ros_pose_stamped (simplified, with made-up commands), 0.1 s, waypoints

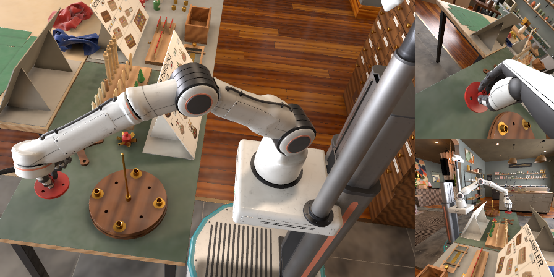R 763 138 89, 0 0 -100, 36 -93 0, 8, tips 21 51 177, 34 80 178, 9 82 178, -13 58 85, -28 54 77. Base. Camera 286 770 1059, 1 -68 -74, -99 -10 9
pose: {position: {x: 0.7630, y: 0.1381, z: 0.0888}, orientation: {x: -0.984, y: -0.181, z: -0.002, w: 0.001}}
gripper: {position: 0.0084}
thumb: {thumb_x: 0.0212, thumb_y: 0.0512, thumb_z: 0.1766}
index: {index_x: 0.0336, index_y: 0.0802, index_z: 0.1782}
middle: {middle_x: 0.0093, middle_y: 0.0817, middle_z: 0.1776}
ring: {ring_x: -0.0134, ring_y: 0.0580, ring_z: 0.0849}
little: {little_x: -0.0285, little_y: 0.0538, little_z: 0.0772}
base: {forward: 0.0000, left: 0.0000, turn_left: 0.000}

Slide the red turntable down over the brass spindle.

pose: {position: {x: 0.6935, y: 0.1069, z: 0.1836}, orientation: {x: -0.999, y: -0.040, z: 0.003, w: 0.002}}
gripper: {position: 0.0000}
thumb: {thumb_x: 0.0215, thumb_y: 0.0581, thumb_z: 0.1748}
index: {index_x: 0.0331, index_y: 0.0762, index_z: 0.1769}
middle: {middle_x: 0.0091, middle_y: 0.0779, middle_z: 0.1762}
ring: {ring_x: -0.0137, ring_y: 0.0584, ring_z: 0.0844}
little: {little_x: -0.0275, little_y: 0.0537, little_z: 0.0772}
base: {forward: 0.0002, left: -0.0001, turn_left: 0.000}
